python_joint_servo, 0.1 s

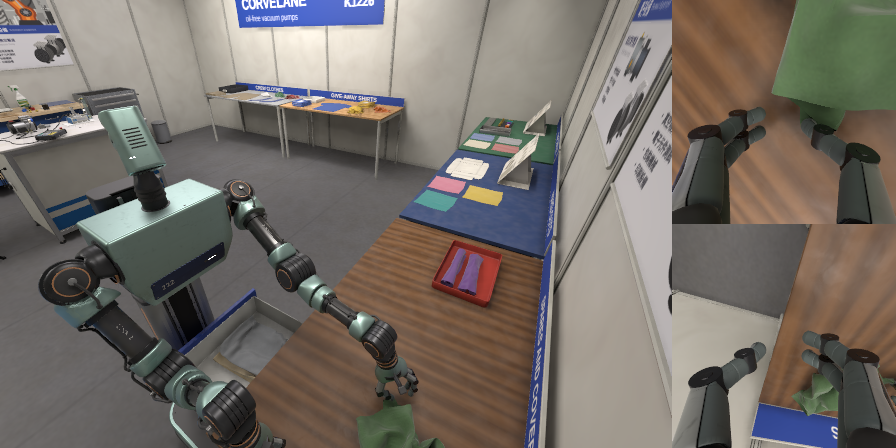R joints 30 -8 95 -9 -109 -111, 598 -191 918, 28 0 -96, -33 94 -10, 40, tips 0 -29 146, 12 28 147, -12 28 147. L joints 55 -8 32 -13 -71 57, 731 178 825, 30 10 -95, -62 -74 -27, 39, tips 0 28 145, 12 -28 146, -12 -28 146. Torso joints 698. Base. Camera 852 -301 1716, -48 69 -55, 82 57 -2
right.servo_j([0.525, -0.147, 1.660, -0.151, -1.900, -1.938])
right.gripper.move(0.040)
right.move_thumb(0.000, -0.029, 0.146)
right.move_index(0.012, 0.028, 0.147)
right.move_middle(-0.012, 0.028, 0.147)
left.servo_j([0.964, -0.138, 0.565, -0.223, -1.246, 0.995])
left.gripper.move(0.039)
left.move_thumb(0.000, 0.028, 0.145)
left.move_index(0.012, -0.028, 0.146)
left.move_middle(-0.012, -0.028, 0.146)
torso.move(0.698)
base.move(0.000, 0.000, 0.000)

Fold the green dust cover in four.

right.servo_j([0.527, -0.147, 1.657, -0.152, -1.900, -1.938])
left.servo_j([0.969, -0.129, 0.546, -0.219, -1.232, 0.992])
left.gripper.move(0.041)
left.move_thumb(0.000, 0.029, 0.145)
